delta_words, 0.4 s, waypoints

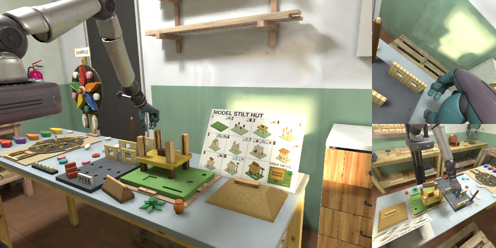R -195 301 1215, 0 100 0, 54 0 84, 25, tips 15 27 124, 24 67 126, 7 66 125, -10 40 66, -22 39 60. Base. Camera 455, -1 23 97, 100 4 0

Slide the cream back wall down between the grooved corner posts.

R left 7 down 62 away 99 cw 1 open 1t500500500i500500500m500500500r500499500l500500500 B500500500
